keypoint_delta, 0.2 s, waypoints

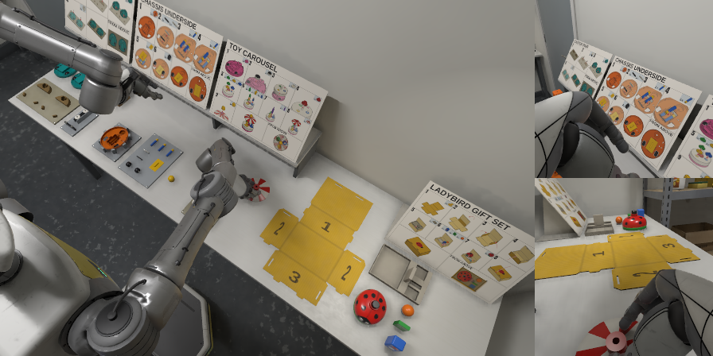R 4 1181 596, 52 79 31, 51 0 -86, 18, tips 15 27 134, 17 75 136, 7 47 80, -11 43 71. L -304 752 701, 54 79 30, 49 0 -87, 15, tips 15 -29 134, 16 -73 135, 7 -47 80, -11 -43 71. Base. Camera 2015, 4 88 48, 100 -4 0

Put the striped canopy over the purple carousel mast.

R500501499507499490494499512t501508500i500490500m500500501r500500500 L500500500503500495499500503t500500500i500500500m500500500r500500500 B500501500
